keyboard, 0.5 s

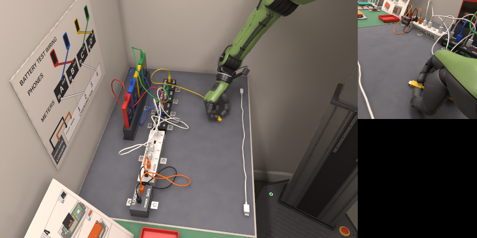R 157 820 781, 22 87 -44, -86 -4 -51, 4, tips 17 34 107, 18 61 108, 6 43 74, -10 40 66. Base. Camera 824, 0 73 69, 100 0 0

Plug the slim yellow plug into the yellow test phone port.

> s4 k7 q3 j6
